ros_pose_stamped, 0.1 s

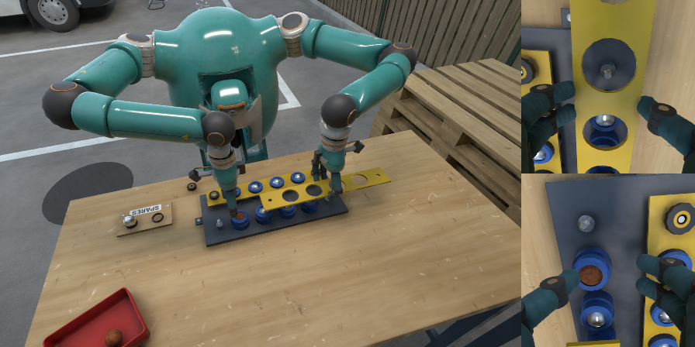R 441 -64 931, -1 -1 -100, -100 1 1, 50, tips 0 -34 145, 12 33 147, -12 33 147. L 462 190 936, -2 0 -100, 100 0 -2, 52, tips 0 34 145, 12 -35 146, -12 -35 146. Base. Camera 924 -73 1493, -70 14 -70, 24 97 -5
right_pose: {position: {x: 0.4413, y: -0.0637, z: 0.9313}, orientation: {x: 0.704, y: -0.710, z: -0.001, w: 0.007}}
right_gripper: {position: 0.0496}
right_thumb: {thumb_x: 0.0000, thumb_y: -0.0339, thumb_z: 0.1452}
right_index: {index_x: 0.0115, index_y: 0.0328, index_z: 0.1468}
right_middle: {middle_x: -0.0115, middle_y: 0.0329, middle_z: 0.1467}
left_pose: {position: {x: 0.4621, y: 0.1902, z: 0.9362}, orientation: {x: -0.705, y: -0.709, z: 0.004, w: 0.007}}
left_gripper: {position: 0.0515}
left_thumb: {thumb_x: 0.0000, thumb_y: 0.0337, thumb_z: 0.1446}
left_index: {index_x: 0.0115, index_y: -0.0350, index_z: 0.1462}
left_middle: {middle_x: -0.0115, middle_y: -0.0350, middle_z: 0.1463}
base: {forward: 0.0000, left: 0.0000, turn_left: 0.000}

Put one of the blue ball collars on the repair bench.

right_pose: {position: {x: 0.4619, y: -0.0505, z: 0.9312}, orientation: {x: 0.704, y: -0.710, z: 0.001, w: 0.003}}
right_thumb: {thumb_x: 0.0000, thumb_y: -0.0341, thumb_z: 0.1452}
right_index: {index_x: 0.0115, index_y: 0.0329, index_z: 0.1468}
right_middle: {middle_x: -0.0115, middle_y: 0.0326, middle_z: 0.1467}
left_pose: {position: {x: 0.4618, y: 0.1895, z: 0.9369}, orientation: {x: -0.705, y: -0.709, z: 0.003, w: 0.008}}
left_gripper: {position: 0.0364}
left_thumb: {thumb_x: 0.0000, thumb_y: 0.0036, thumb_z: 0.1346}
left_index: {index_x: 0.0115, index_y: -0.0095, index_z: 0.1397}
left_middle: {middle_x: -0.0115, middle_y: -0.0099, middle_z: 0.1403}
base: {forward: 0.0001, left: 0.0000, turn_left: 0.000}
